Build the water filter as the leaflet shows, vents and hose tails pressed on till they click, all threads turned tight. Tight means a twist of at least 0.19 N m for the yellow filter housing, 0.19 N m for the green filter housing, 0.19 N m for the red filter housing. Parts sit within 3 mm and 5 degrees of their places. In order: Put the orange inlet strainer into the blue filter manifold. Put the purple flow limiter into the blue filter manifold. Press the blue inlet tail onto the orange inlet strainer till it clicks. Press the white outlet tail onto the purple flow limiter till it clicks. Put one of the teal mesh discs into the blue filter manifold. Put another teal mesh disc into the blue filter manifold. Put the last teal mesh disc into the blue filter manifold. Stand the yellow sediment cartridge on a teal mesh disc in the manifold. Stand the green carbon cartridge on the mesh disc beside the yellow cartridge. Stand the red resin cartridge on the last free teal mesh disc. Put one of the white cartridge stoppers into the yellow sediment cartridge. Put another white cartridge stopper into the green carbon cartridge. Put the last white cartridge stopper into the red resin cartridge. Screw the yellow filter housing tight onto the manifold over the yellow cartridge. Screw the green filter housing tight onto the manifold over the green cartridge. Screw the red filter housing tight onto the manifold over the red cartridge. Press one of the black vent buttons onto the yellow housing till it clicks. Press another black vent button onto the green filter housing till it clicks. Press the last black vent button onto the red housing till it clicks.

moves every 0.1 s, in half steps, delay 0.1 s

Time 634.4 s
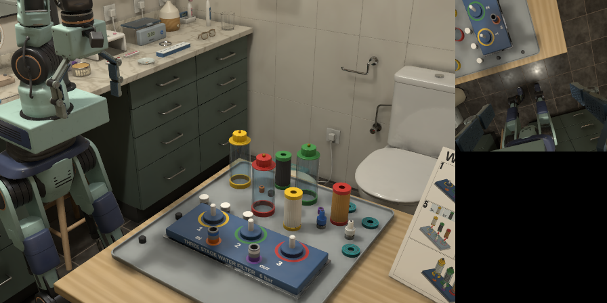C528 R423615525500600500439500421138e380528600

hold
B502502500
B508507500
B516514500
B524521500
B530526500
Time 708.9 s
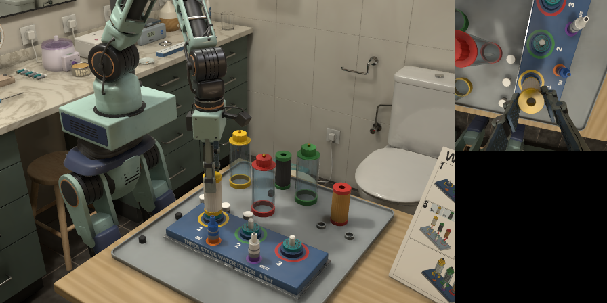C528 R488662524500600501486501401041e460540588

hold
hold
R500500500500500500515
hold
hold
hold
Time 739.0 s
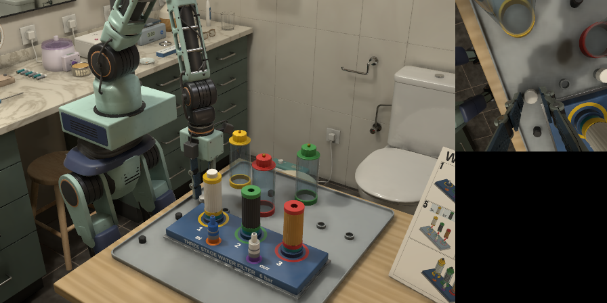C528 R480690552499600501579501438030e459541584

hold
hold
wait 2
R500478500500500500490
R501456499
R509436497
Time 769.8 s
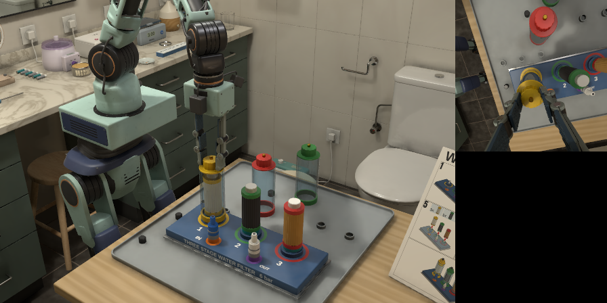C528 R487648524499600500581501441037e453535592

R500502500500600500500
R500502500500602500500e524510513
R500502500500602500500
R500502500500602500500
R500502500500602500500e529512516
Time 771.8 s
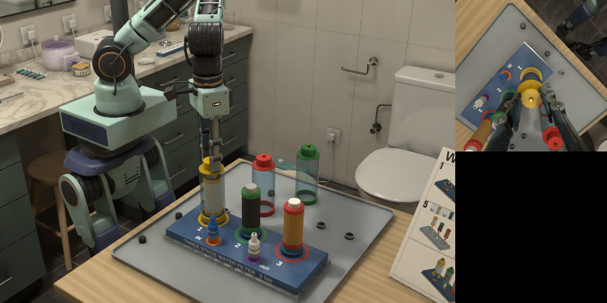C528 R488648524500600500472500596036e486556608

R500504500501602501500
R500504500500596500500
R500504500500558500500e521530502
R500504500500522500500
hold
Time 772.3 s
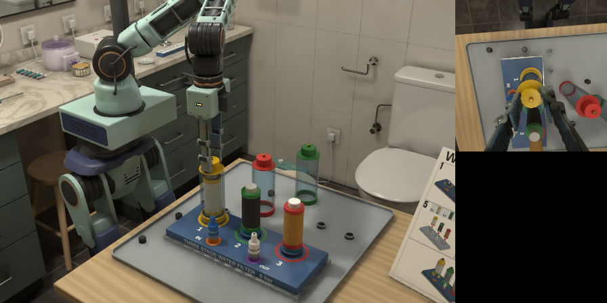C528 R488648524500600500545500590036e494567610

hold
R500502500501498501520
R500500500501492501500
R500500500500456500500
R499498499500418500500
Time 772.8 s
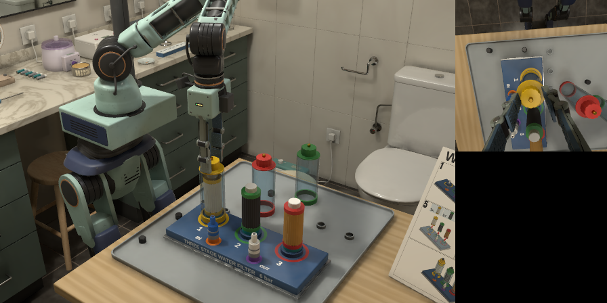C528 R488649524499600501540500592051e494567610

R499498501500400500500
R500500500500398500500e468460495
R500500500500398500500
R500500500500398500500e466464488
R500500500500398500500
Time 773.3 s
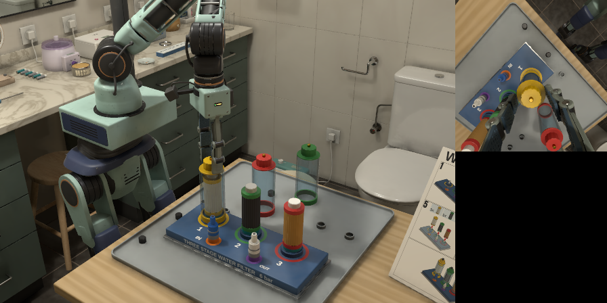C528 R488648524499600500450499587057e486556608

R500500500500398500500
R500500500500398500500e462466484
R499500499500398500500
R500500500500400500500
R500498500500400500500e464476482
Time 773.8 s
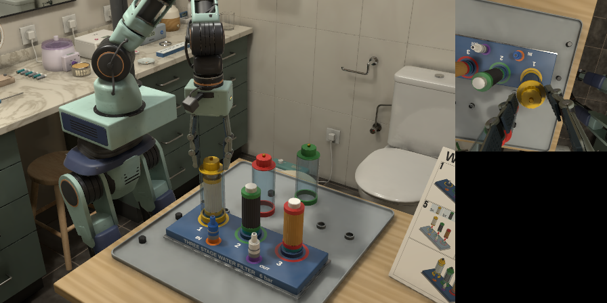C528 R488649524500600500400500509057e475546604

R500498500500398500500
R500500500500398500500
R500500500500398500500e468482481
R500500500500400500500
R501500501500398500500
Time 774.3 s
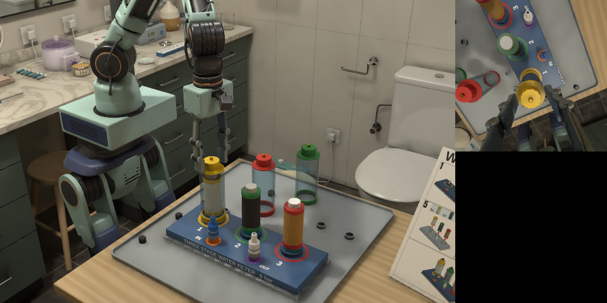C528 R487648524500600500434500424057e465540599

R500500500500396500500
R499500499500396500500e478490485
R500500500500398500500
R501500501500400500500
R500500500500398500500
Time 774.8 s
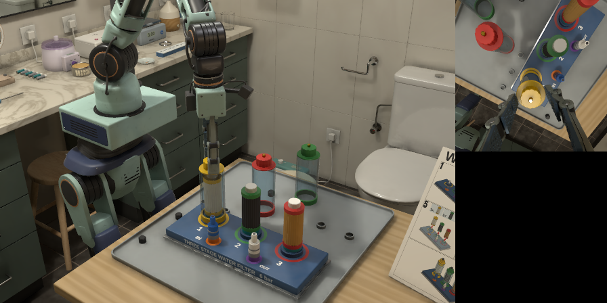C528 R488648524500600501525501403057e458537595

R500500500500398500500
R500500500500406500472e486496491
R500500500500440500500
R500502500500486500500
R500502500500540500500
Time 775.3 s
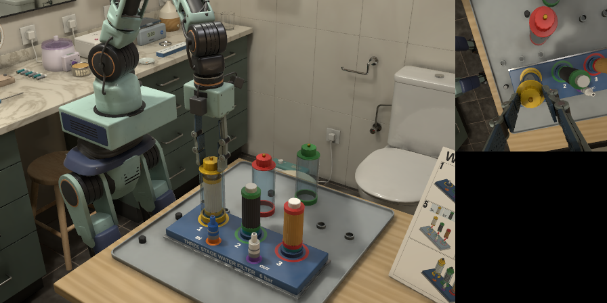C528 R488649524500600501584501445040e453535592

R500502500500582500500
R500502500500600500500
R500502500500604500500e525510515
R500502500500604500500
R500502500500600500500
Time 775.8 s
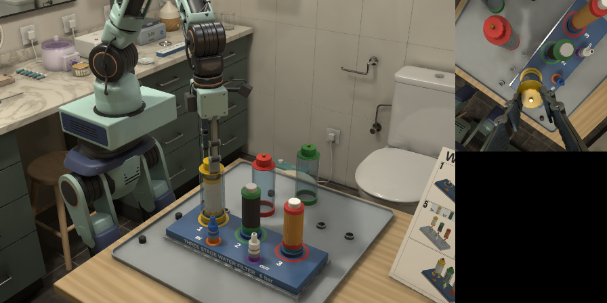C528 R488649524500600501520501402036e457536594

R500502500500602500500
R500502500500604500500e534514518
R500502500500604500500
R500502500500602500500
R500502500500602500500e536522518
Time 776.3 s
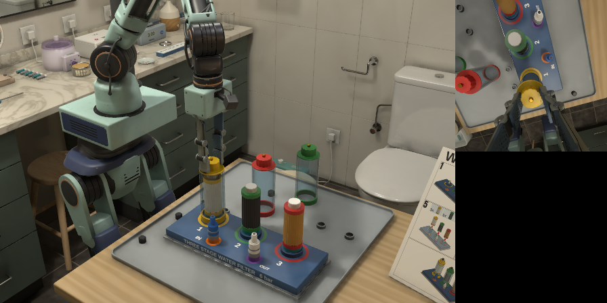C528 R488649524500600500425500434036e466540599

R500502500500602500500
R500502500500602500500
R500502500500602500500e541528516
R500502500500602500500
R500502500500602500500
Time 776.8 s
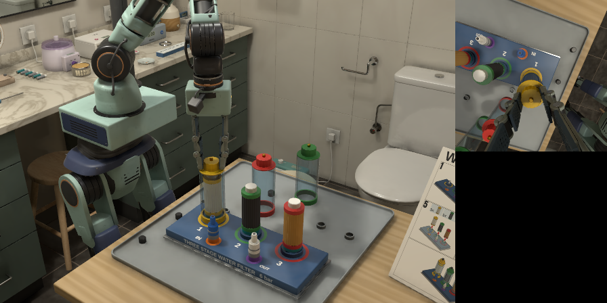C528 R488649524500600500401500514036e474546604

R500502500500602500500e542536515
R500502500500602500500
R500502500500602500500
R500502500500602500500e539542512
R500502500500602500500
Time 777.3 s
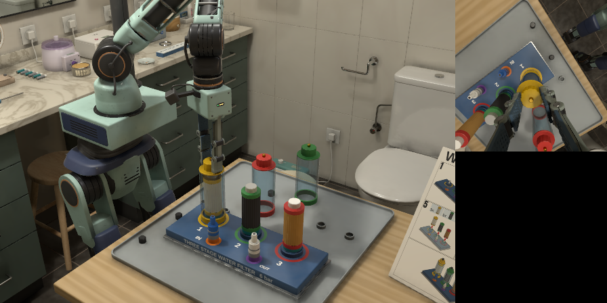C528 R488649524500600500454500589036e484554607

R500502500500602503500
R500502500500604503500
R500502500501594501500e531544504
R500502500500560500500
hold
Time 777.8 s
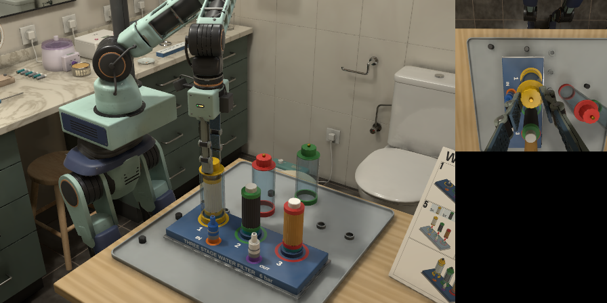C528 R488649524500600500541500591036e493566610

hold
hold
R500500500500500500521
R500498500500492500500
R500498500500456500500
R500500500500416500500
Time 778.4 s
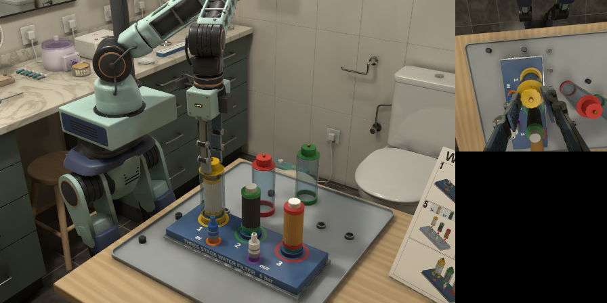C528 R488649524500600500543500590046e494567610

R499500499500398500500e472460494
R499500499500394500500
R500500500500392500500
R500498500500394500500e463462491
R500498500500394500500
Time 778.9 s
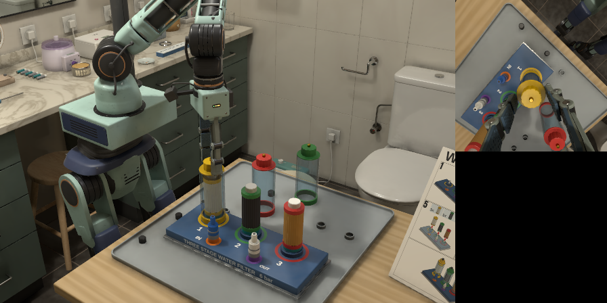C528 R488649524500600501455499589057e485556608

R500500500500394500500
R500500500500392500500e461464485
R500500500500396500500
R500500500500396500500
R499500499500394500500e461474482
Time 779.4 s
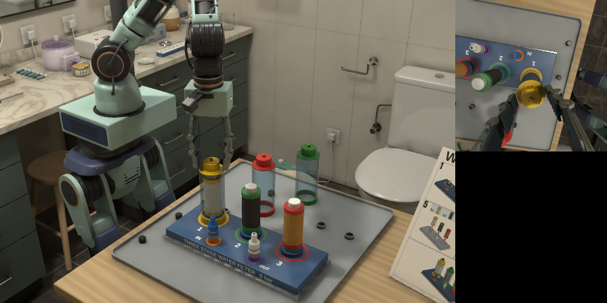C528 R488649524499600501400499501057e472544603

R500498500500392500500
R501500501500394500500
R500500500500394500500e468482481
R500500500500396500500
R500500500500396500500
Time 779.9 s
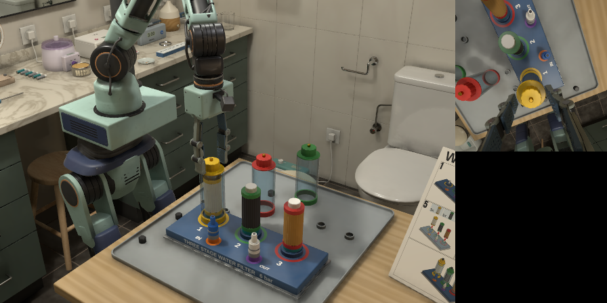C528 R487649524499600500438500422057e464540599

R500500500500394500500e473490484
R500498500501394499500
R500500500500394500500
R499500499500394500500
R500500500500394500500e483494488
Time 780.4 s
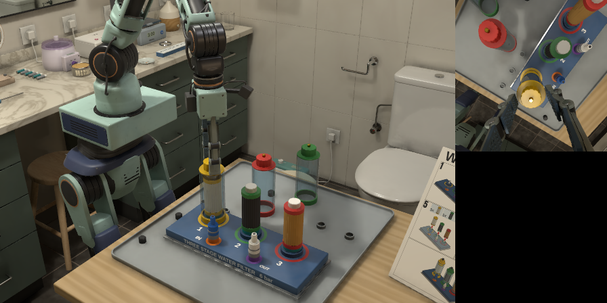C528 R487649524500600501540501408057e455536593

R501498499500394500500
R501500501500400500472
R500502500500438500500
R500502500500484500500
R500502500500540500500
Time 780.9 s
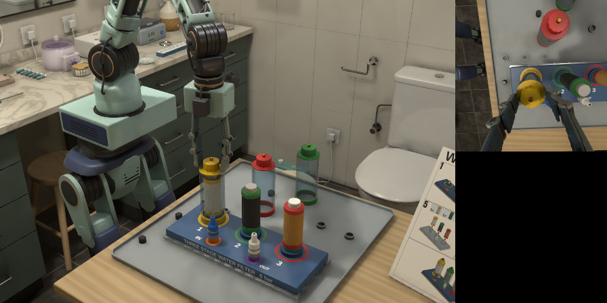C528 R488649524499600501592501462050e452535591

R500502500500582500500
R500502500500600500500e522506515
R500502500500602500500
R500502500500602500500
R500502500500604500500
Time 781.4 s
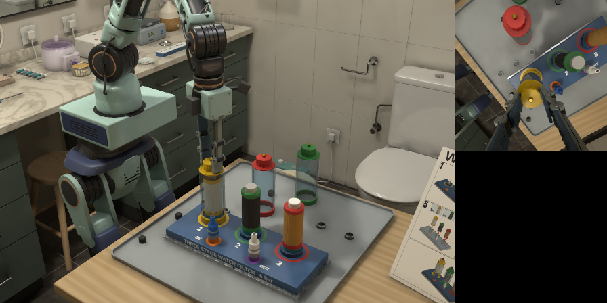C528 R487649524499600501549501413036e456536593

R501502499500602500500e528510518
R501502499500602500500
R501502499500602500500
R501502499500602500500e532516519
R501502499500602500500
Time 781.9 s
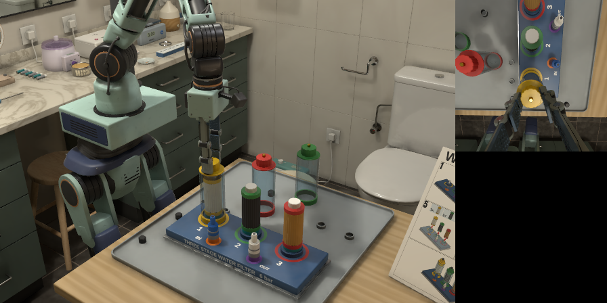C528 R487649524500600501457501410036e462539597

R501502499500602500500
R501502499500604500500e538522519
R501502499500602500500
R501502499500600500500
R500502497500602500500e542532518
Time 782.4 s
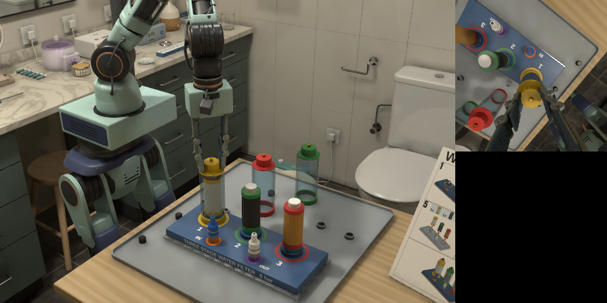C528 R488649524500600500401500485036e472544602

R500502497500602500500
R499502499500602500500
R499502499500602500500
R499502499501602501500e544542514
R499502499500600503500
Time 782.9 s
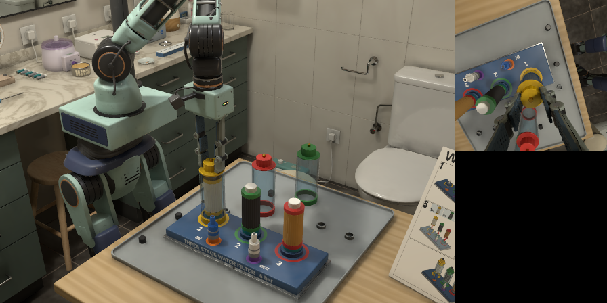C528 R488650524500600500437500578036e484555607

R499502499500602503500
R499502499501602501500e535544508
R499502499501598501500
R500502500501562501500
hold
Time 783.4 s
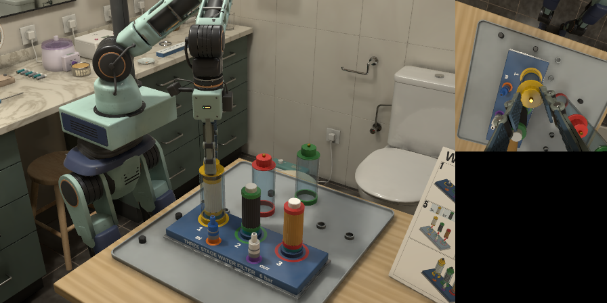C528 R488650524500600501514499599038e491563609

R500502500500510500500
hold
hold
R500502500500504500517
hold
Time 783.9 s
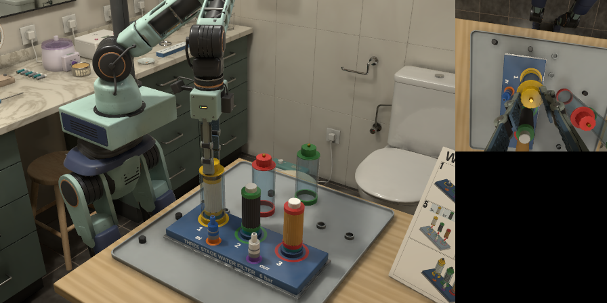C528 R488650524499600501524499597037e492564609

hold
hold
hold
hold
R500478500
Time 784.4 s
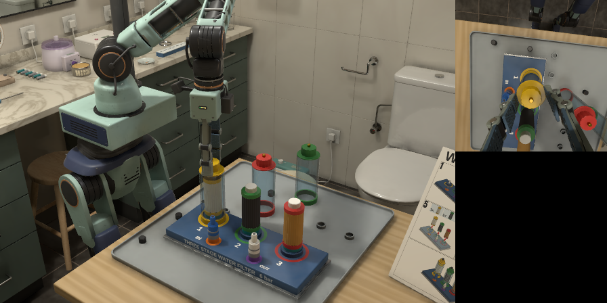C528 R488650524499600501525499597054e492565609

R504458499500496500500
R527450499499470499500e487482504
R550458500500444500503
R562472501500428500500
R566484503500420500500
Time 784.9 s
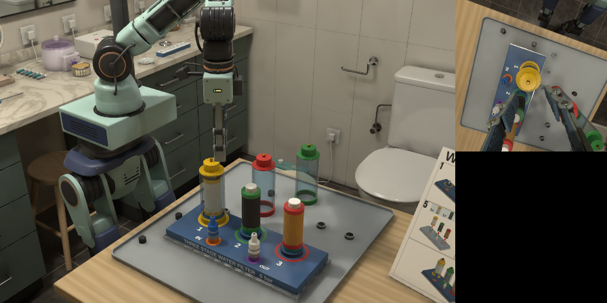C528 R495640524499600500497500600057e490561610

R566490506500418500500
R568496510500416500500e493490496
R563500514501418499500e494494497
R562500518501418499500e493492498
R560500520500418497500e492492500
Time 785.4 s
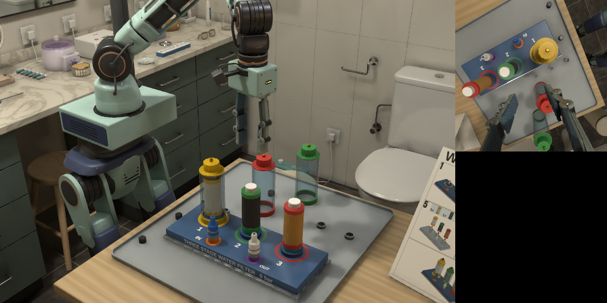C528 R512638527499600501428499569057e487557609

R559502524500418497500
R557504528500418500500
R556504530500416500500
R553506532501418499500
R552506537501418499500e497496506
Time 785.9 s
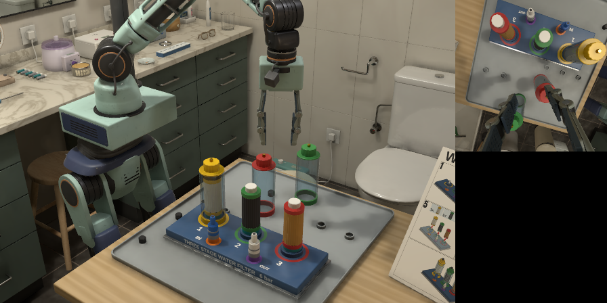C528 R528639534499600500400499499057e485555608

R551506542499418499500e498498510
R549508545499420499500e497498508
R546508548501418499500e497496506
R543512548501420499500e498496507
R540514548500426500500
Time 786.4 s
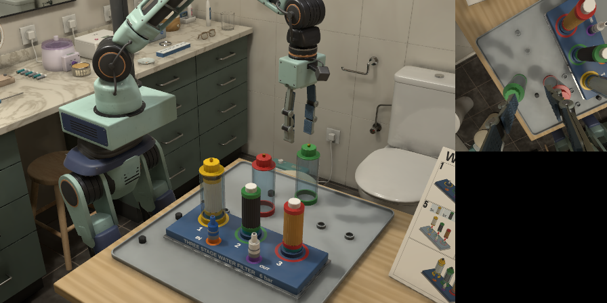C528 R541641546500600501430500429057e484555610

R533514543500438500500
R523514533500454500500
R515514522501470499500
R508512512501484499500
R501508504500494500500
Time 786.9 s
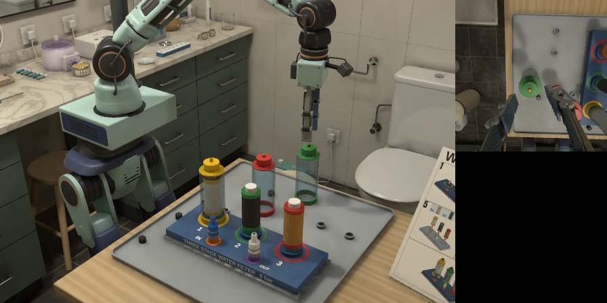C528 R548645555500600501468500405057e484554611

R499504501
hold
hold
R500518500
R500534500
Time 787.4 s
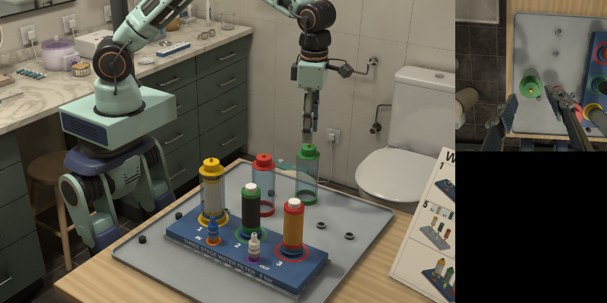C528 R548646555500600500469500405057e484555611

R501540501
R500538500
R499532499
R500522500
R501512501
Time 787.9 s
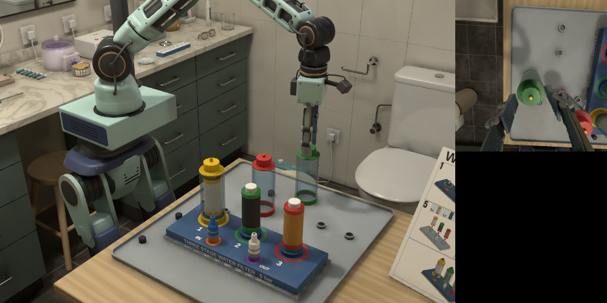C528 R548656555499600501469500405057e487557611

R500506500e504506507
hold
hold
R500500500
R500500500500500500477
hold
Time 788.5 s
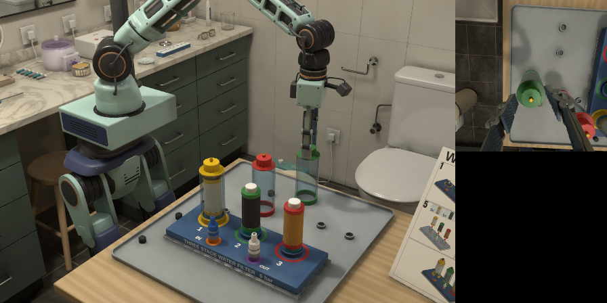C528 R548657555499600500469500405057e488558612

hold
hold
hold
hold
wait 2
R499478499500498500492
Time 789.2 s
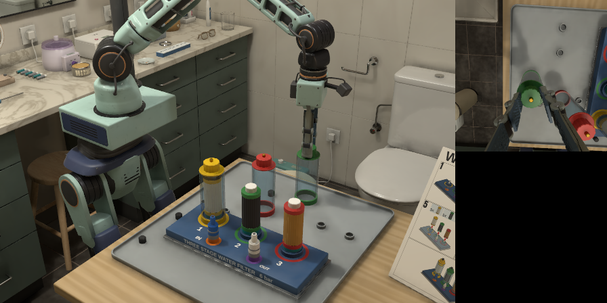C528 R548657555499600501469500405037e488558612

R499452493500494500500
R496432470500476500500
R493426449500456500500
R486426430500440500500
R478426422500430500500
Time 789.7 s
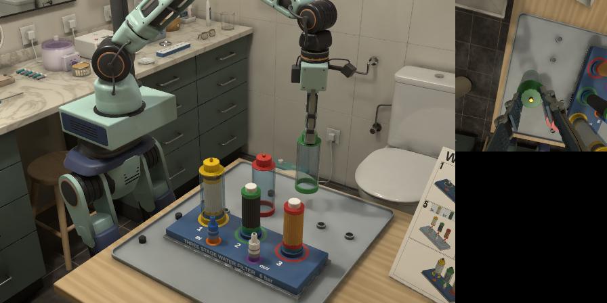C528 R546641546499600501499501400036e483554604

R469428419500422500500e480490442
R464434421501418499500e479492446
R458436427499416499500
R449436427499412499500
R442438434500412500500
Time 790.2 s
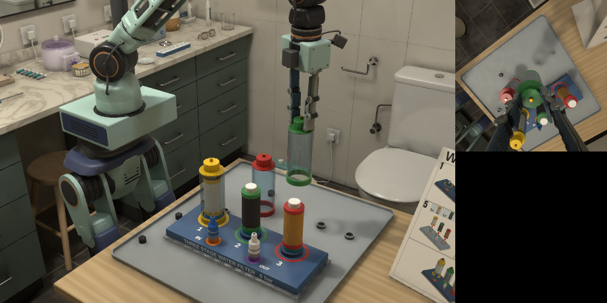C528 R538624527500600501562501422036e478552591

R436440439500412500500
R429446446500412500500
R423452452500414500500
R424470462500424500500e462478489
R433486470500436500500e466480496
